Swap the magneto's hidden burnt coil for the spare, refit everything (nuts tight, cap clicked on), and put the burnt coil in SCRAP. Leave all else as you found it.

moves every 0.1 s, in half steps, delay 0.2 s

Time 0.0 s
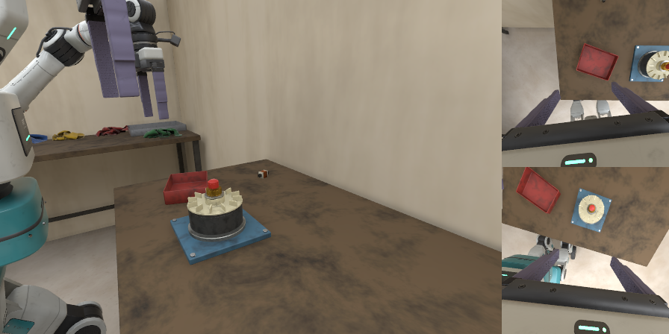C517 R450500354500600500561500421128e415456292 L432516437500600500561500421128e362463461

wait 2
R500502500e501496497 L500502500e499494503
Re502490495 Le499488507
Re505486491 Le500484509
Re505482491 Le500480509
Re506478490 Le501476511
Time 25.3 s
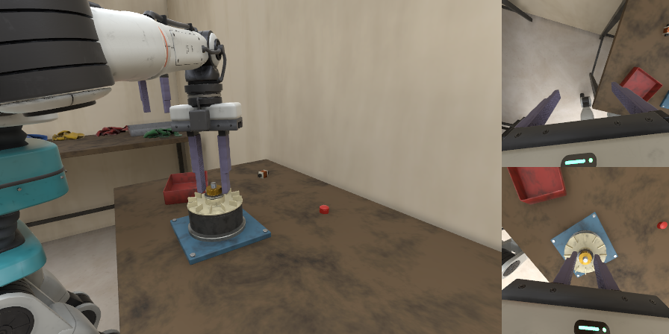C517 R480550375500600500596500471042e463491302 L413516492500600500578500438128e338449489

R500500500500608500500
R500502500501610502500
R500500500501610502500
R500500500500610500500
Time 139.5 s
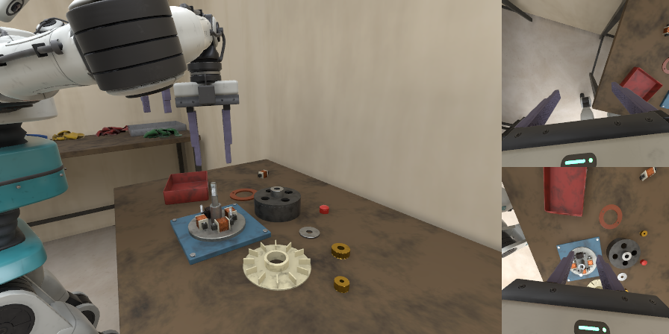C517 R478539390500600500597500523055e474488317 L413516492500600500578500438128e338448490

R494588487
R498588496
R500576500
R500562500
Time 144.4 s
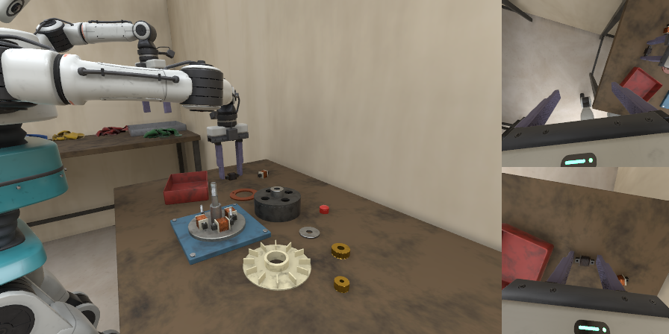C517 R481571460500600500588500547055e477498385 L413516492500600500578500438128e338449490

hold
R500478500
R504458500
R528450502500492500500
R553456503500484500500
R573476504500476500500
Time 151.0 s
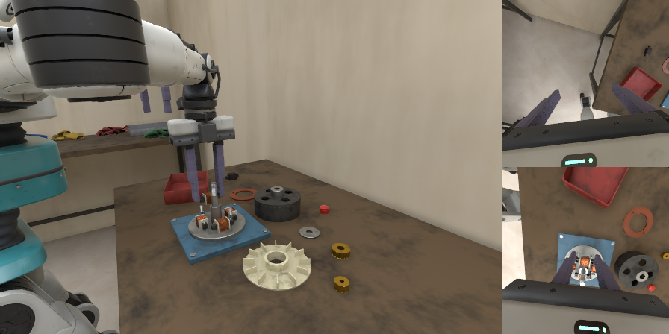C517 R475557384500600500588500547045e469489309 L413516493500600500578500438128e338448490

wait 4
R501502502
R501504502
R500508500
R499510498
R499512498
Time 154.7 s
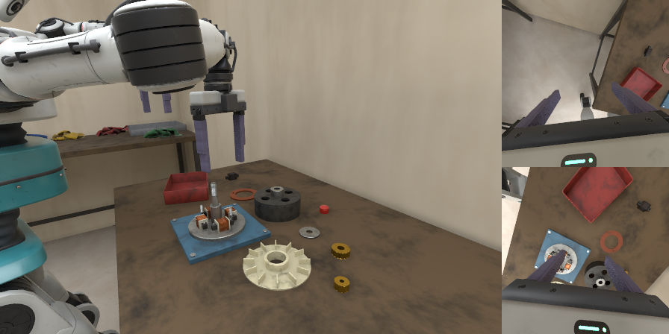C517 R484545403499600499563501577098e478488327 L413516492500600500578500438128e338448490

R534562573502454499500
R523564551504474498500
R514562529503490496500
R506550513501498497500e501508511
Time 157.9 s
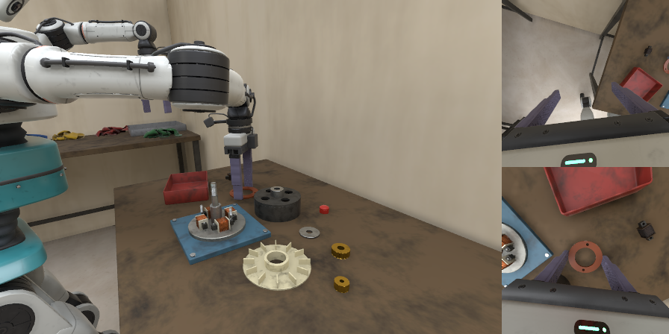C517 R493570423500600500528500596083e483496349 L413516493500600500578500438128e338448490

R490428467501536502500
R490448462499566503500
R489466461498580501500e495486467
R489474461498582501500e493486463 Le499496498
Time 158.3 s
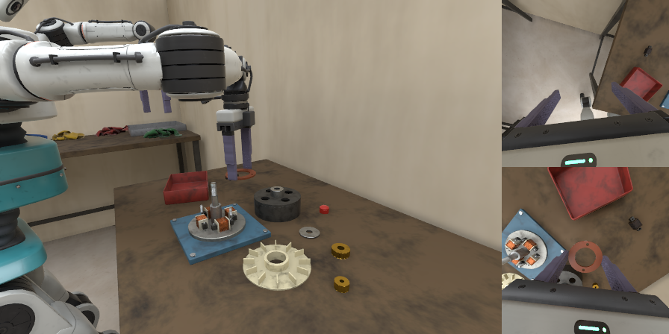C517 R491554417500600501546499589083e483491343 L413516492500600500578500438128e338448490

R489480461500584500500
R489484461500584500500
R490484462499584503500
R491484464499584503500
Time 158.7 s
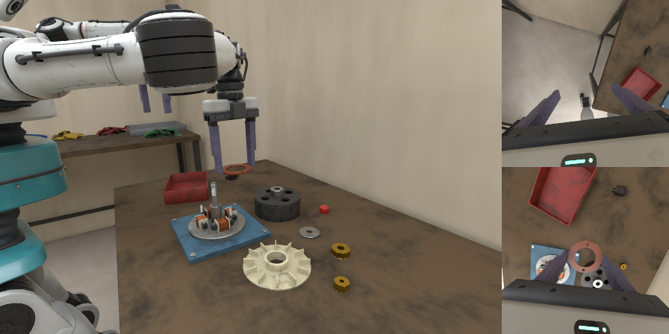C517 R489548408501600500589499545083e481489335 L413516492500600500578500438128e338448489

R491486464498582501500
R489486465500582500500
R489486465500584500500
R491486464500584500500
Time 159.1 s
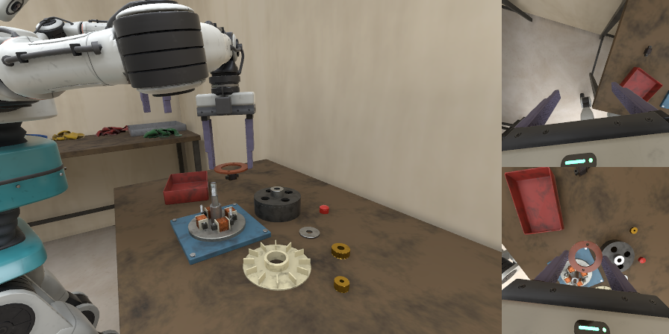C517 R487545400500600500599500483083e478489327 L413516492500600500578500438128e338448489

R491486464501584502500
R490486462499584503500
R489484461498582501500
R488482461500582500500
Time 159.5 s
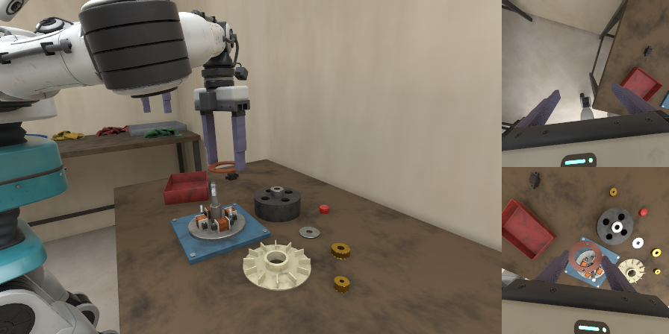C517 R485542392500600501569500428083e475488320 L413516492500600500578500438128e338448489

R489482459500584500500
R489484454498584501500
R488492453499580503500
R489506454500572500500e470506457
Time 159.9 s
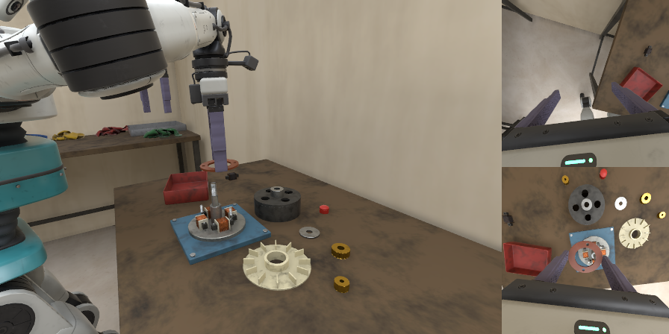C517 R482538383501600500512500401083e471488312 L413516492500600500578500438128e338448489

R490540467500544500500e473510464
R495572485e481508476
R500576496e491502487
R500562500e496500493
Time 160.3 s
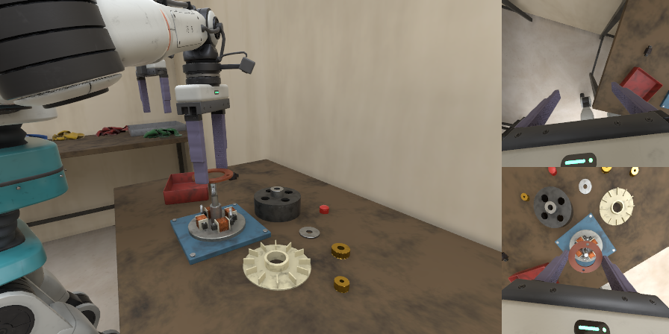C517 R480543375500600500470500404083e464489304 L413516492500600500578500438128e338448489

R500544500e498500496
R500528500e500500496
R500514500e501500497
Re502500499
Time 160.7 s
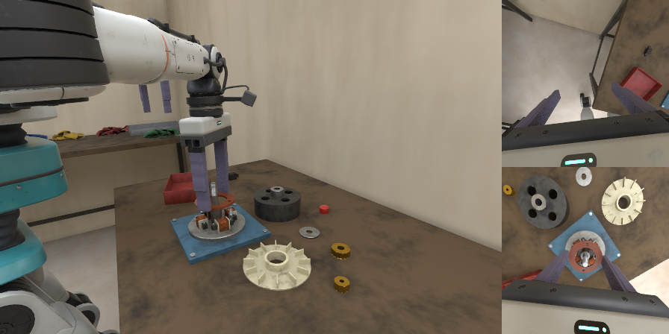C517 R480556375500600500471500404083e463490302 L413516492500600500578500438128e338448489

hold
hold
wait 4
R500502500500498500500
R500506500500496500500
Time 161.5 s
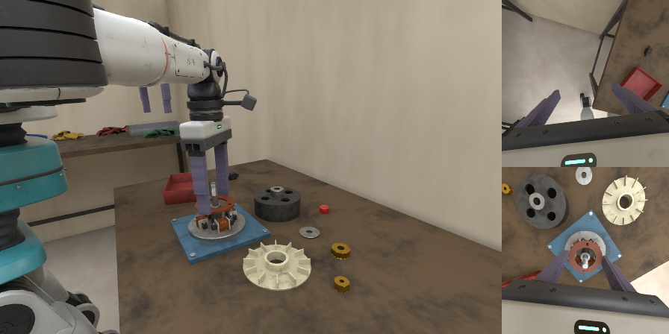C517 R480557375500600500471500404083e463490302 L413516492500600500578500438128e338448489

R500510500
R500510500
R500510500
R500510500
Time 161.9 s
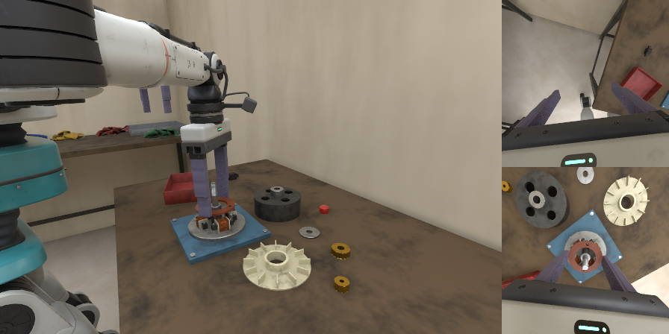C517 R480558375500600500473500404083e463490302 L413516492500600500578500438128e338448489

R500512500
R500512500
R500510500
R500508500500500500515
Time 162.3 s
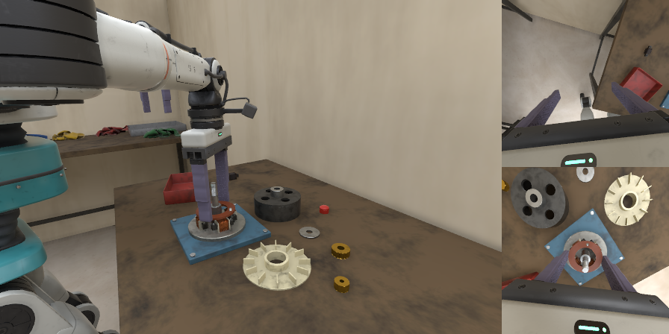C517 R480561375500600500473500404083e463490302 L413516492500600500578500438128e338448489

hold
hold
hold
hold
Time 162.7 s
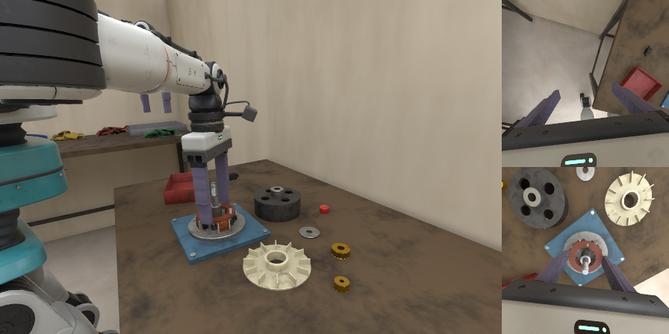C517 R480562375500600500473500404093e463490302 L413516492500600500578500438128e338448489

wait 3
R500478500
R500454500
R500434500
R501420502
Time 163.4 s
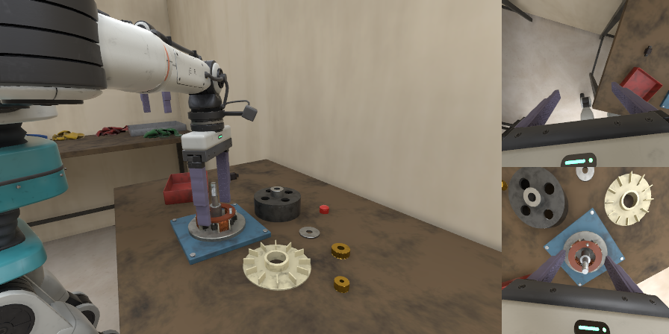C517 R480560375500600500473500404098e463490302 L413516492500600500578500438128e338448489

R508418507500498500500
R520428517500492500460
R543462541498476501460
R567498563498460501460
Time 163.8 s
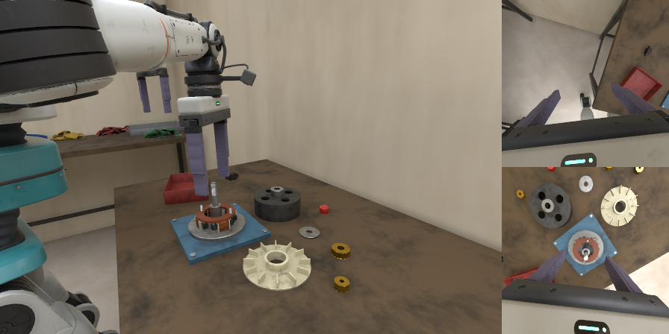C517 R480546375500600500473500404098e464489303 L413516492500600500578500438128e338448489

R578516571500448500500
R580518572502440499460e541494574 Le500500500
R580518572501434497464
R581516574501432497500
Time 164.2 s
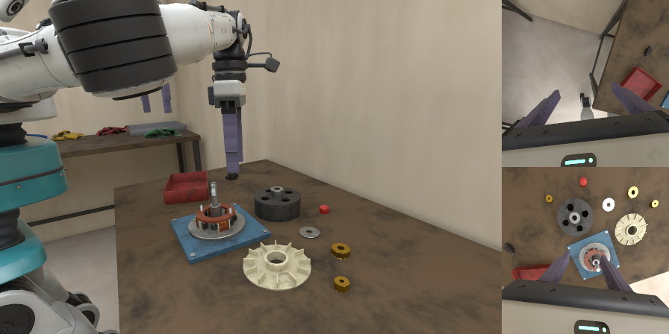C517 R493540387499600500500500400064e474489317 L413516493500600500578500438128e338448489

R578520573501432497500
R580518572501434497500
R582518571501440497500
R578524568501450497500e509496598
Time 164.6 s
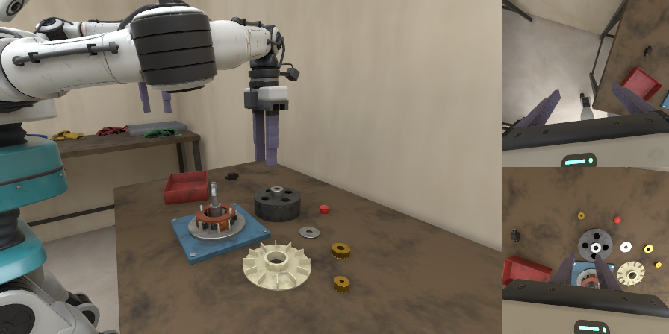C517 R510544403499600500548500412037e481488335 L413516493500600500578500438128e338448489

R562544554501464497500
R543564537502480495500
R524572517502492495500
R509564505
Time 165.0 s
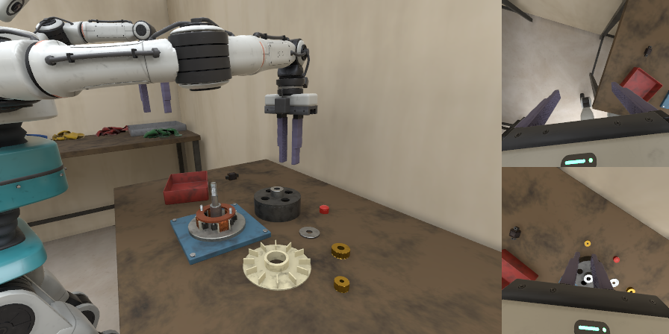C517 R526550417498600499577501436028e483488357 L413516493500600500578500438128e338448489

R503548501
R502532499
R502516499
hold
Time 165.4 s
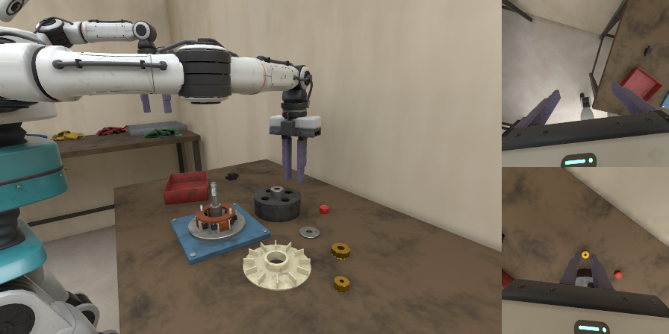C517 R529563419500600500579500439028e483494360 L413516492500600500578500438128e338448489

hold
hold
R500500500
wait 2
R500516500
R500532500
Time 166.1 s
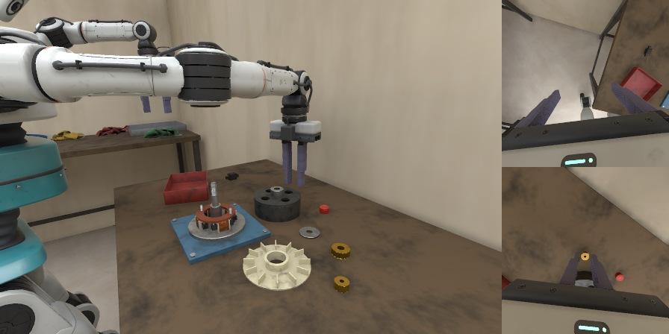C517 R529565419500600500579500439028e483495359 L413516493500600500578500438128e338448489

R500534500500498500500
R500526500
R500512500500500500500
hold
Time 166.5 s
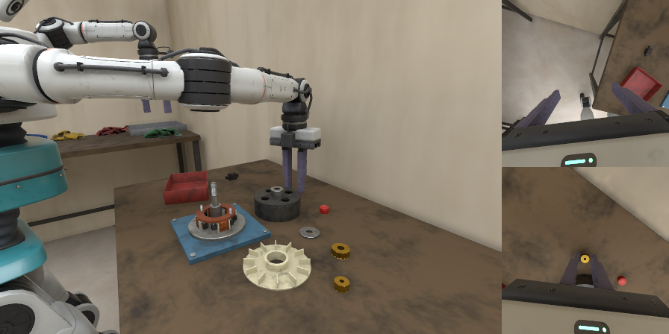C517 R529570419500600500580500439028e483497360 L413516493500600500578500438128e338448489

hold
R500500500500500500472
hold
hold
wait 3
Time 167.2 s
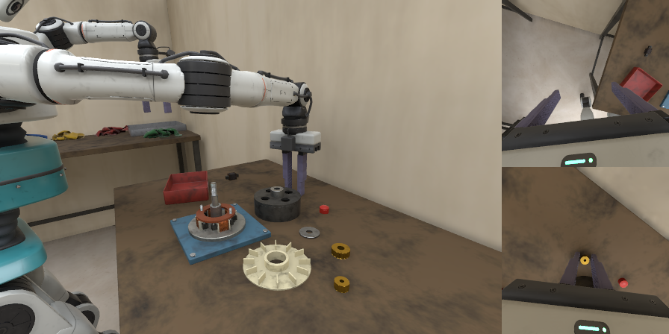C517 R529572419500600500580500440028e483497360 L413516492500600500578500438128e338448489

hold
hold
R498480501
R497456499
R488430490e505464479
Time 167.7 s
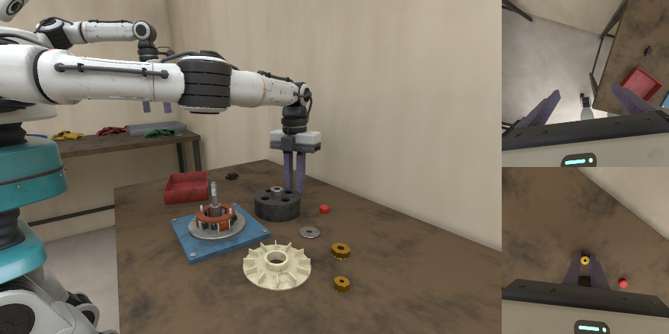C517 R529572419500600500580500440021e483497360 L413516492500600500578500438128e338448489

R475416481e501462462
R454422465499506503500
R437438453499512503500
R426456445501516502500
